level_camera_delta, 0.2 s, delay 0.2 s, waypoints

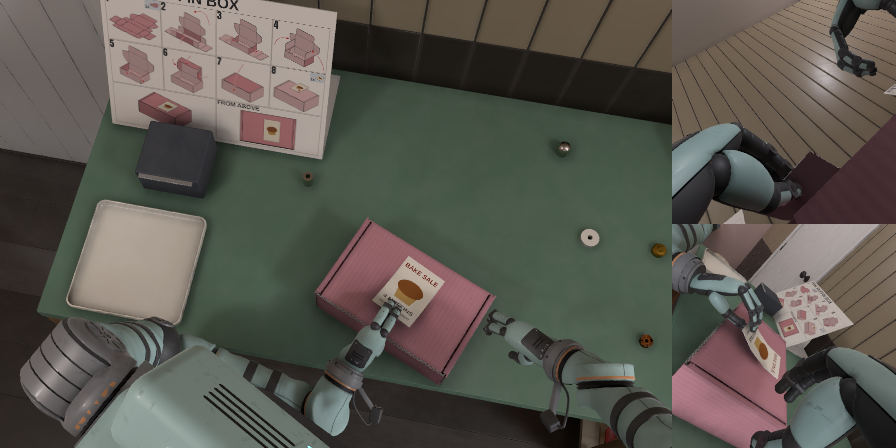R 266 1197 273, -16 97 18, -65 -25 72, 40, tips 13 13 104, 18 65 105, 4 66 106. L 99 1239 333, 51 38 78, -21 93 -31, 0, tips 12 -37 104, 17 -46 105, 3 -47 105. Base. Camera 1347, 0 93 37, 100 0 0

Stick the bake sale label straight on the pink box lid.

R448518565489487488500t500500500i500500500m500500500 L498500499500496500501t501493498i500506497m500503499 B500500500
